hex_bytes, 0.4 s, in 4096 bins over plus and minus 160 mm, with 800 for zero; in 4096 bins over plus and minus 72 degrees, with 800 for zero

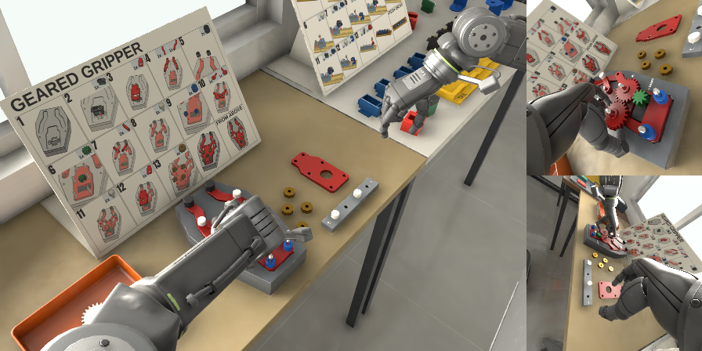R 249 549 641, 0 100 0, -98 0 -22, 26, tips 13 12 105, 13 65 106, 5 36 62, -9 34 55, -18 33 50. L -25 660 466, -1 100 0, 28 0 -96, 29, tips 13 -11 91, 14 -68 91, 5 -38 53, -9 -36 47, -18 -35 43. Base. Camera 701, 1 72 69, 100 -1 0

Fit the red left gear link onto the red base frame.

800800800800800800D898018317F580D77D7E98008008008008008008008008008008008008008008009D98008008008017DC810800800800800800800800800800800800800
